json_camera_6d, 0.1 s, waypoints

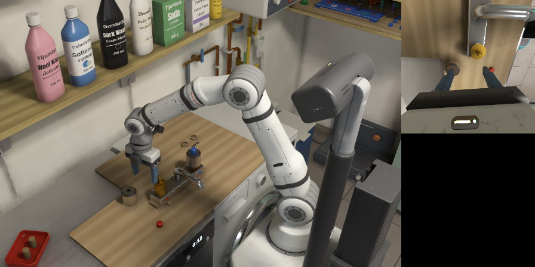R -187 141 1469, 1 80 61, 85 32 -43, 69. Base. Camera 1147, 0 -80 -61
{"arm": {"position": [-0.187, 0.141, 1.469], "rotation": [0.534, -0.517, 0.669, 0.845, 0.316, -0.431], "gripper": 0.069}, "base": [0.000, 0.000, 0.000]}

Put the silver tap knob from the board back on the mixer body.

{"arm": {"position": [-0.206, 0.151, 1.475], "rotation": [0.291, -0.580, 0.761, 0.957, 0.167, -0.238], "gripper": 0.069}, "base": [0.000, 0.000, 0.001]}
